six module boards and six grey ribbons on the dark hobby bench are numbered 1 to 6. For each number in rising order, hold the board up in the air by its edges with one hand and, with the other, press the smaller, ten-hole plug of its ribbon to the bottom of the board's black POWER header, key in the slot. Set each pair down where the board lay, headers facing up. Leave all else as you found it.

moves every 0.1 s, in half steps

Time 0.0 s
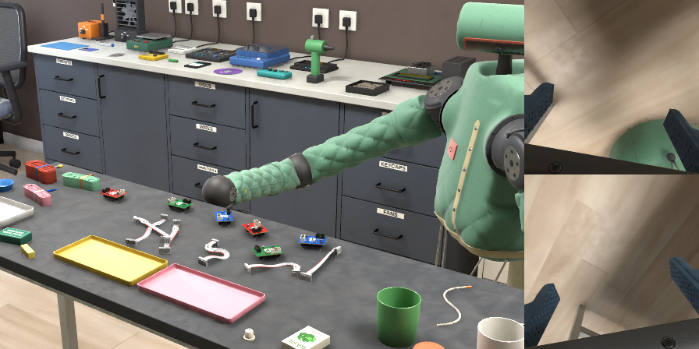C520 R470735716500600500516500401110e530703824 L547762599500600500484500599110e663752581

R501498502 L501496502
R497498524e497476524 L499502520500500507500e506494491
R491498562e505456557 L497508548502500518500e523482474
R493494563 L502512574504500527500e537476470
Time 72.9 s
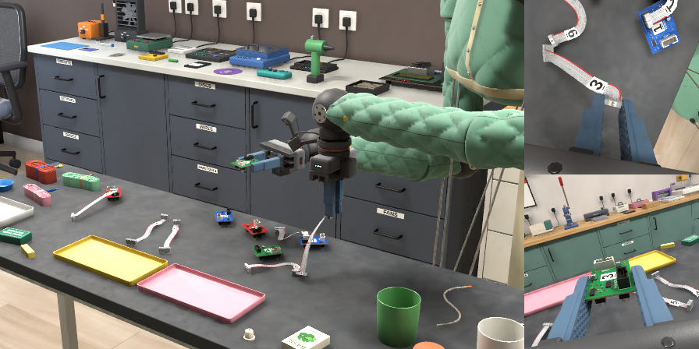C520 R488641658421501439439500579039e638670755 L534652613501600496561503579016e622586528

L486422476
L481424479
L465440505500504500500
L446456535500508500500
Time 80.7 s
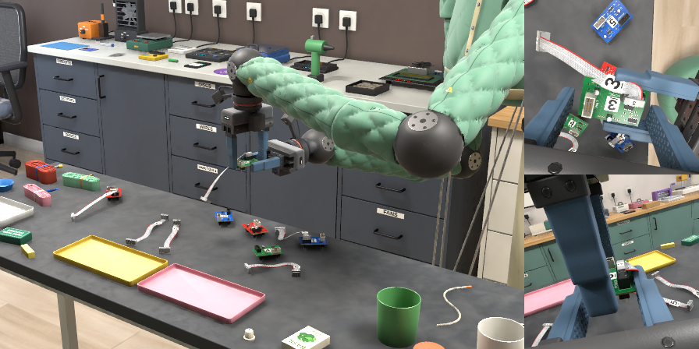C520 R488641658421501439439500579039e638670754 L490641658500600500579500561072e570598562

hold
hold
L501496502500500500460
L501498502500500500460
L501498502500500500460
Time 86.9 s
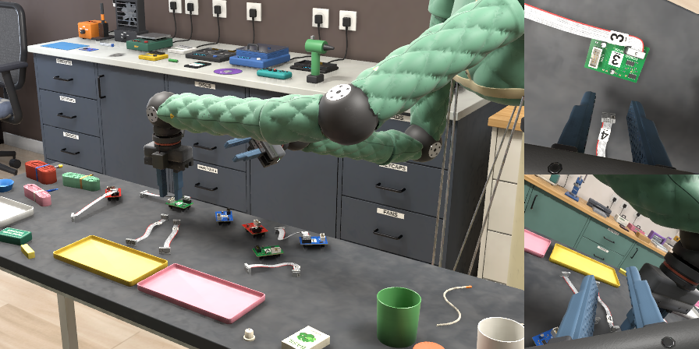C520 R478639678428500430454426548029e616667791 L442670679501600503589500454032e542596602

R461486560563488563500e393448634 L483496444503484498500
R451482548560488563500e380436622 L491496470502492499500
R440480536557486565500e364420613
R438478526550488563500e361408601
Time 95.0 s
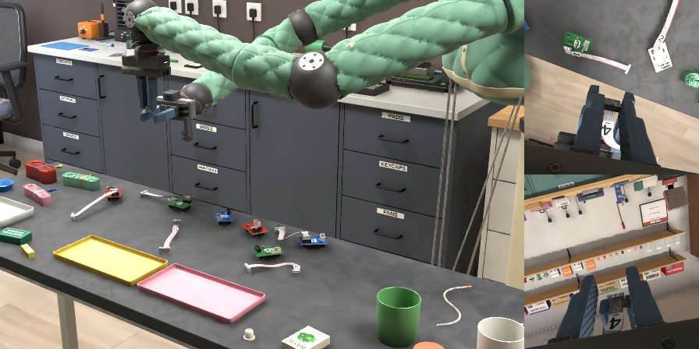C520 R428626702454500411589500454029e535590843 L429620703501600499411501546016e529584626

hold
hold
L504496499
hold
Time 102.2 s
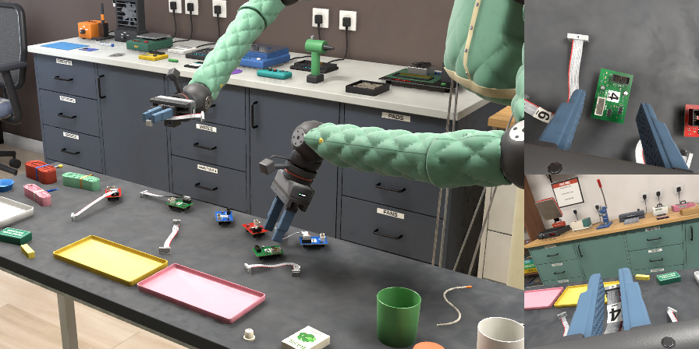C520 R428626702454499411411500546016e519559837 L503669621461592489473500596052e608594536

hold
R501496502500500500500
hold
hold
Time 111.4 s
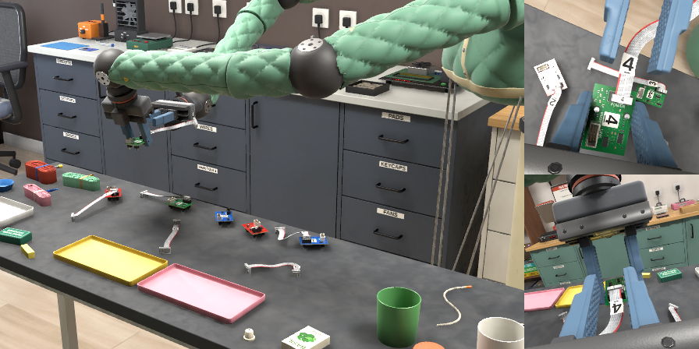C520 R428628702454499411411501546025e520561837 L423640693517592535591499458039e528576617

L507488408489462498500e514494447
R504496495 L530478402483442497500e528494410
Re486498476 L542472396482430498500e536492397
L547470395481426496500e539488405
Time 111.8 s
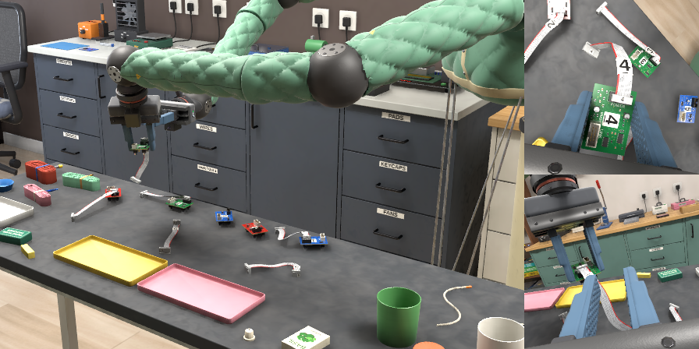C520 R428628702454499411411501546025e519560837 L429636671503596528600496503039e536574594

R503496501 L545470396482426498500e540484414
L545474399486426500500e542486420
R501498502 L545474399489424502500
L549478398491424504500
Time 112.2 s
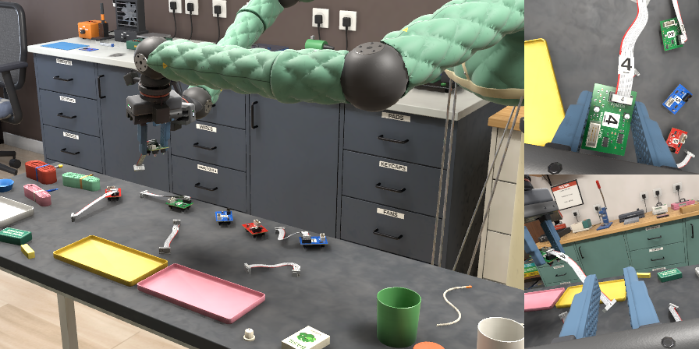C520 R428628702454499411411501546025e519560837 L439630649489598516582500557039e549570570

L559494409493426507500
R503496498 L570510415497424509500
L577522428502426513500
R502496499 L580528433504426517500e577524440
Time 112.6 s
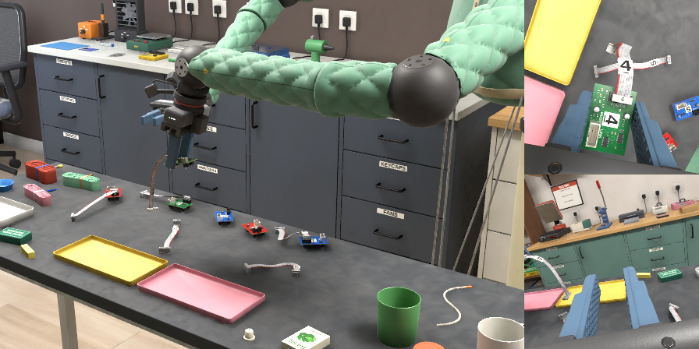C520 R428628702454499411411501546025e519560837 L454633631475597504538506592039e566572552

R502498499 L583532433508426519500e582526443
L583534433509426520500e584530449
L578536441507434517500
L573540450507444514500
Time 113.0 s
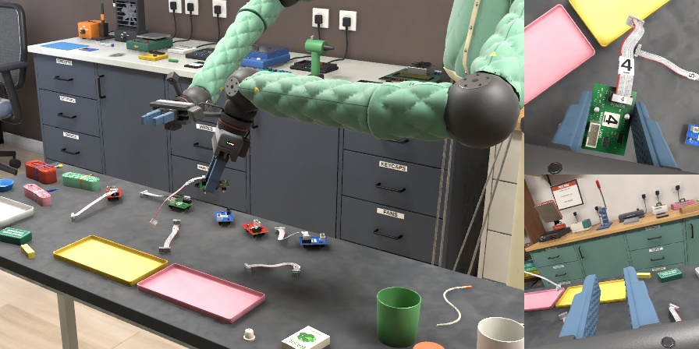C520 R428628702454499411411501546025e519560837 L470640619463593494490503599039e586577539

L561548472504464509500
L550556495501484504500
L544560508
L542560512e511526505
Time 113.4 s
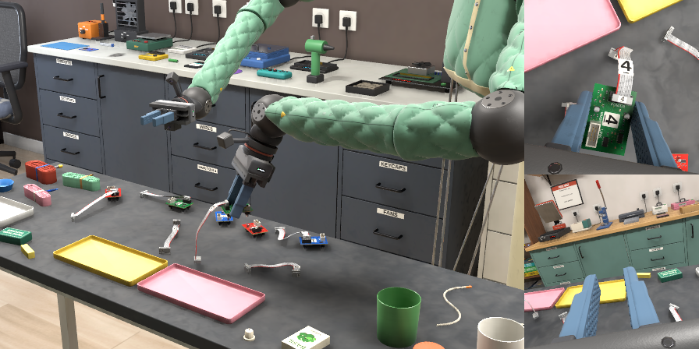C520 R428628702454499411411501546025e519560836 L483655616460591489473500596039e596583537

L542560512e507524507
L542560512e508528509
L542562512e510530510
L538556510e508528509
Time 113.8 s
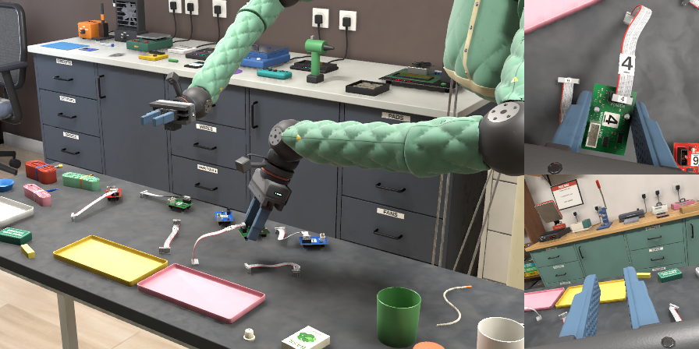C520 R428628702454499411411501546025e519560836 L491668618460591489473500596039e600588537

L536552509e507526510
L530546508e504524509
L522534507
L519528506
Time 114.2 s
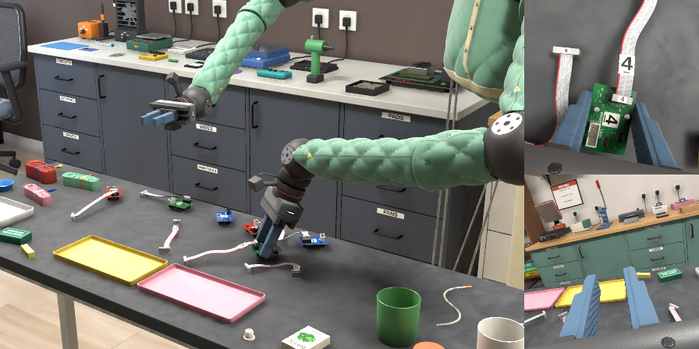C520 R428628702454499411411501546025e519560836 L497678620460591489473500596039e602592538

L512514504
L504502502500500500513
hold
hold
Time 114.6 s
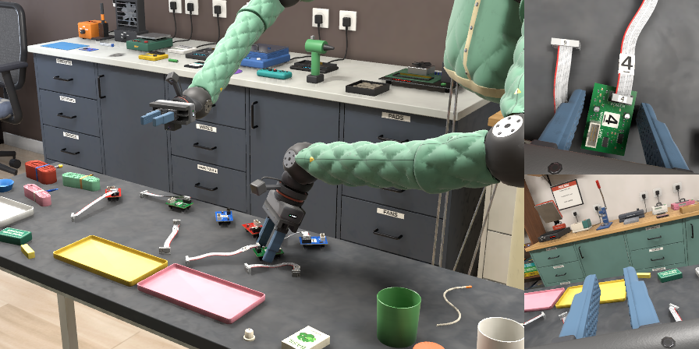C520 R428628702454499411411501546025e519560836 L498680620460591489473500596052e603593538

hold
hold
hold
R503496501511498524504 L511474502
R503498501524496549500 L517454508500498500500
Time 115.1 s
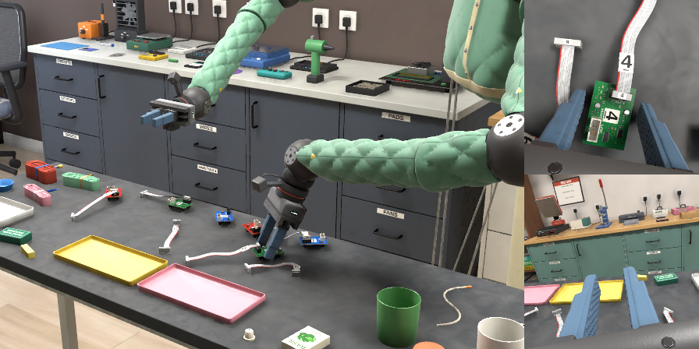C520 R428628702455498411412487545026e519560836 L499676620460591489473500596052e603593537

R506500501533496565500 L507450517505490497500
R506500501535496573500 L487458531508480494477
R501502502536494577500 L457472547513468491500e436522544
R501502502536494580500 L432486559521456488500e416536565
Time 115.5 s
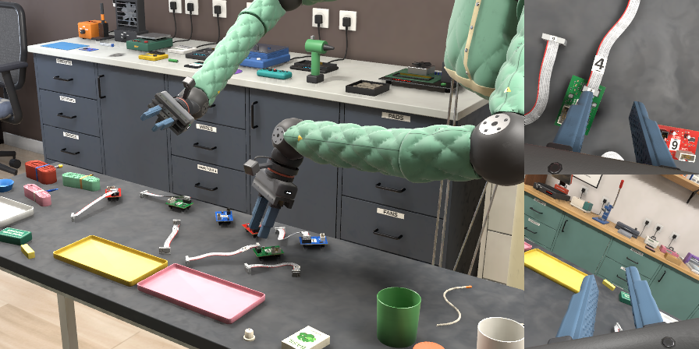C520 R428628702459498409429438533029e520563837 L495669627466593490459495591038e597594541

R501502502533494579500 L420494564523450487500e414542576
R506502501534494581500 L420492564521450485500e414544583
R504496499533494579500 L424492562518450488500e420538584
R506498501531494581500 L427494563516450489500
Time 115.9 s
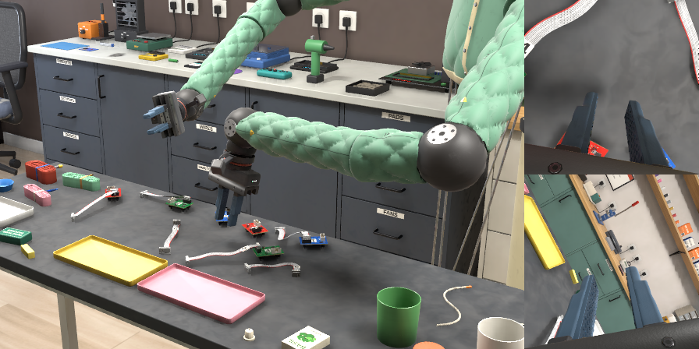C520 R428629702465498406487401507029e521567837 L475669642480598495424488564029e580602557

R506498501531494583500 L423496565514448485500
R506502501529494582500 L422500563513448484500
R503500498528494583500 L420500564511448485500
R503502498528494583500e492520478 L423502560510450483500e422510612
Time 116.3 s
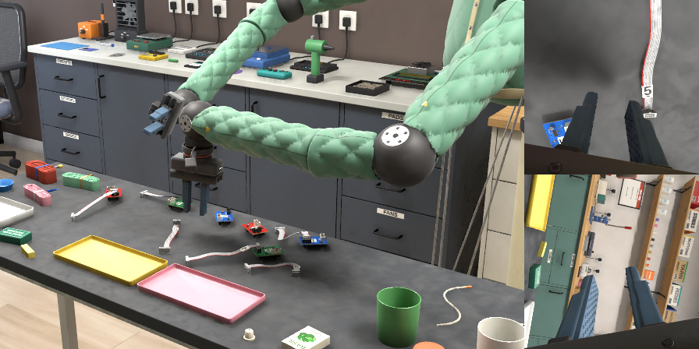C520 R429630702470498405549414486029e522571837 L457669656495600500404495528029e564608578

R504500499525494582500e489508476 L436500551510456486500
R506498498525492582500e485500474 L448496541506464491500
R505498497525494582500e485498474 L475498520504480495500
R505498497522494585500e478490469 L495496506
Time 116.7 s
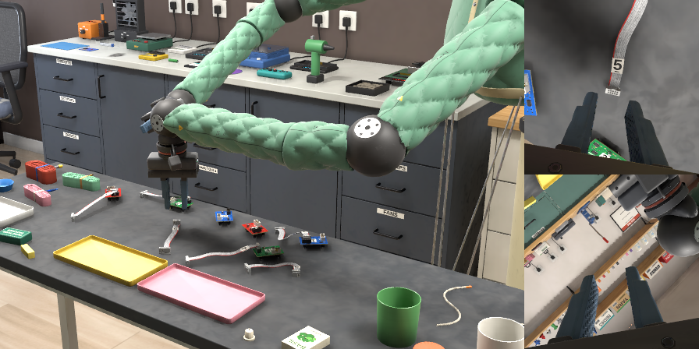C520 R429631702476499403590463478029e522571836 L447670664502600504400502506029e554609593

R505498497518494572500e478490469
R503498498516494559500
R504500499509498535500 L501496497
R502498499
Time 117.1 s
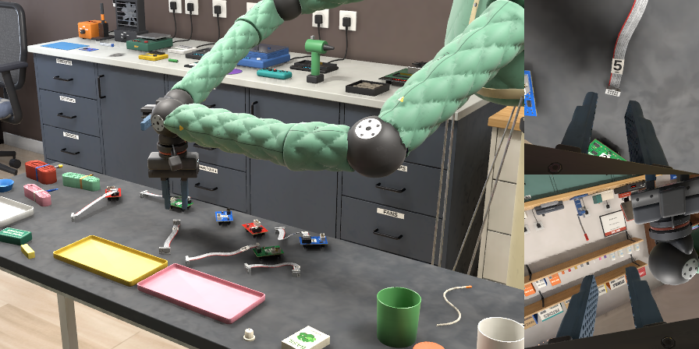C520 R429631702479500402598500479029e521569835 L448670664501600504400501506029e554609593

R502498499
L502498499
hold
hold
R504496495 L503496498
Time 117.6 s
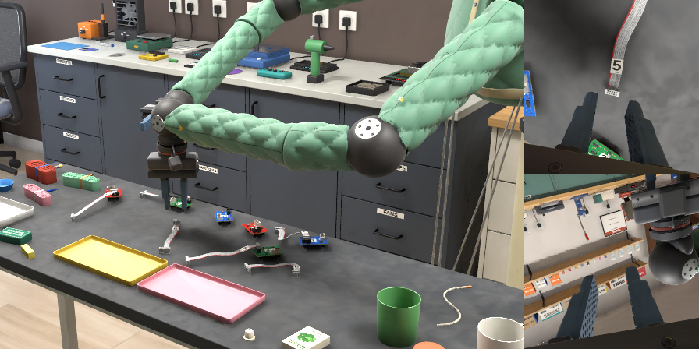C520 R429631702479500402598500479029e521570835 L447670664501600504400501506029e554609593

R504496495 L504496495
hold
hold
hold
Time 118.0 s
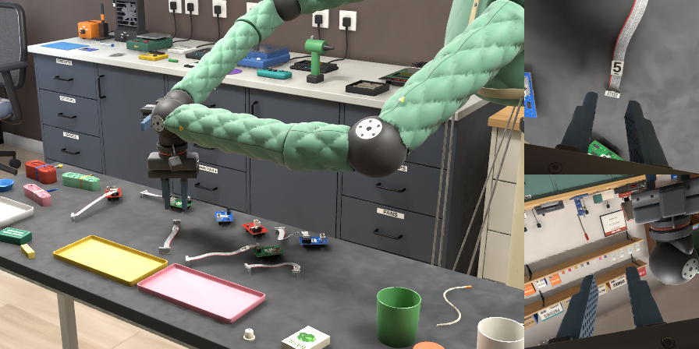C520 R429631702479500402598500479029e521570835 L448670663501600504400501506029e554609593

L503514501
L502532503
L501540504500502500500
L501538504
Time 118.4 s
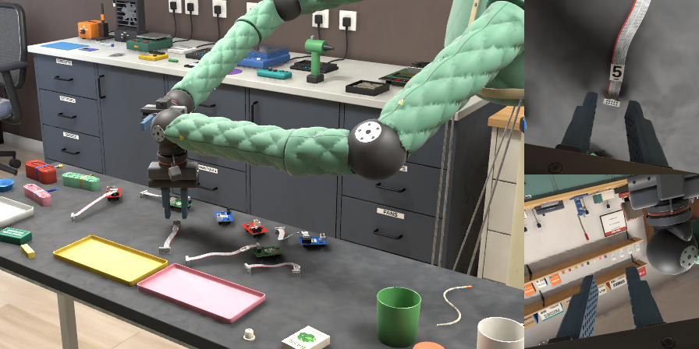C520 R429631702479500402598500479029e521570835 L447677664502600504400501507029e555611595

L502522503
L503504501501500502471
R503496498
hold
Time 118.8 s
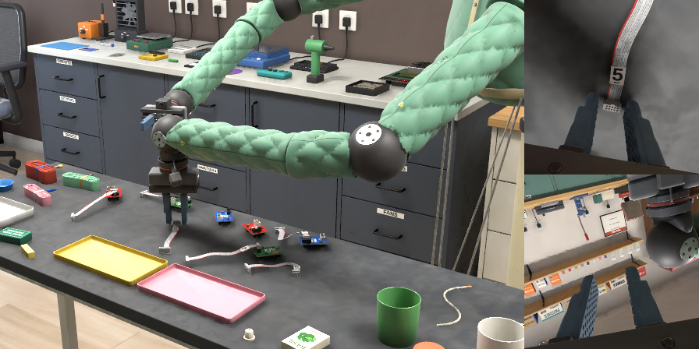C520 R429631702479500402598500479029e521570835 L447679665501600504400501507017e555612596

hold
hold
L502496499
L502492496
L502474489
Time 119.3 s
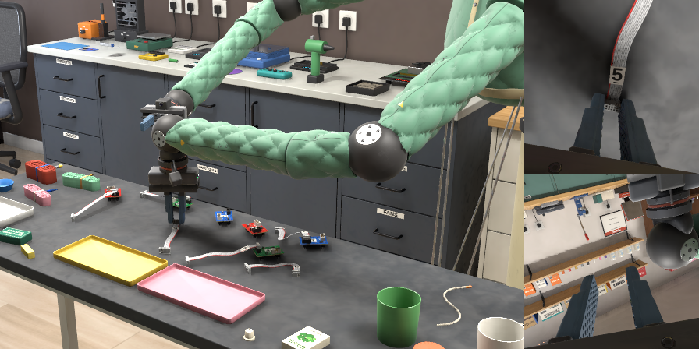C520 R429631702479500402598500479029e521570834 L447679665501600504400501507016e555612596

L499452481
L498434472e483470490
R503496498 L497426468e483466485
L499422467e485468486
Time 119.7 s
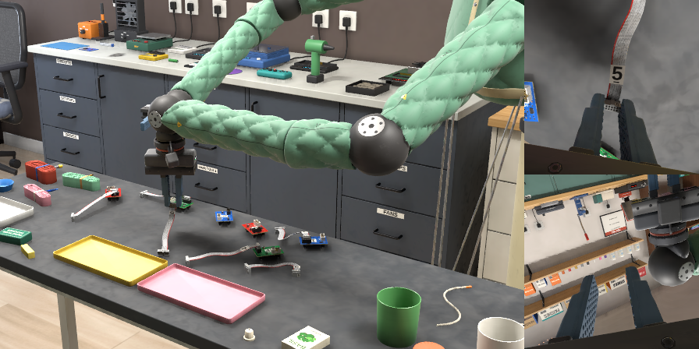C520 R429631701479500402598500479029e521570834 L446664658501600504400500507016e555607590

L497420468
L496420466
L496420466
L498422470
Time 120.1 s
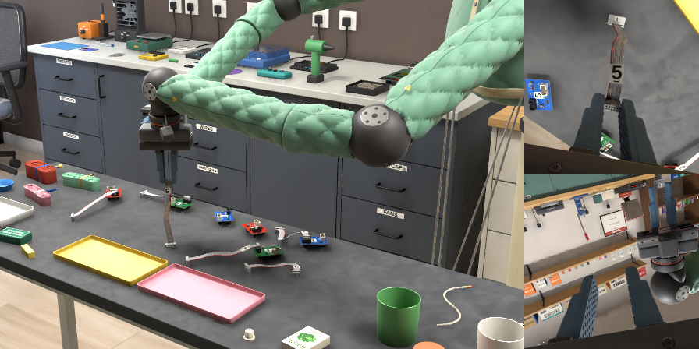C520 R429631701479500402598500479029e521570834 L445647651501600504400501507016e554601584

L497422468500504500500e482464491
L494438487500518500500e475462503
L489452505500536500500
L485466525501554502500
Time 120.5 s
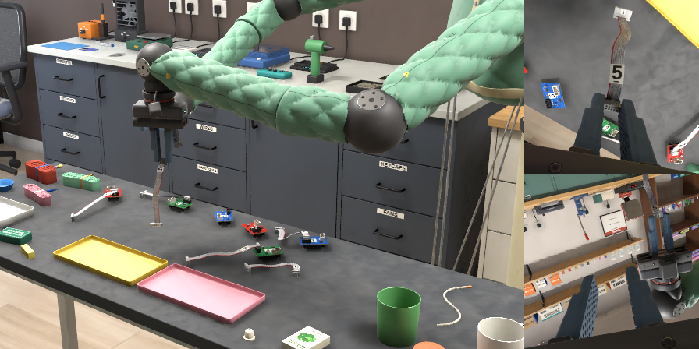C520 R429631701479500402598500479029e521570834 L443635650501600504404500527016e551593581

R503498501 L481476540499568503500
L480482545499572503500
L482482544501574504500
L483480546501576504500e462470543
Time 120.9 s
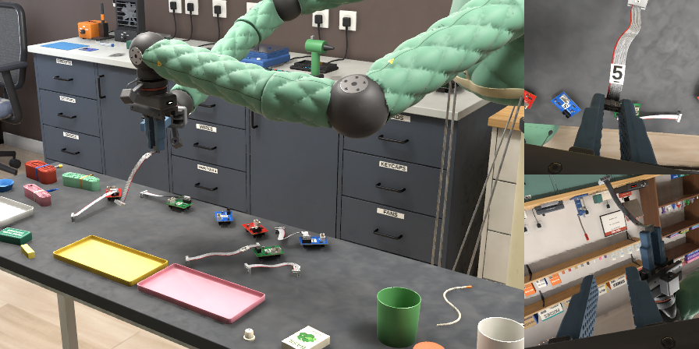C520 R429631702479500402598499479029e521570834 L438632660501600503433498574016e544587588

L482482541499572503500e460464544
R502496496 L482480544499574503500
R502496496 L482482544499574503500
L482482544501574502500
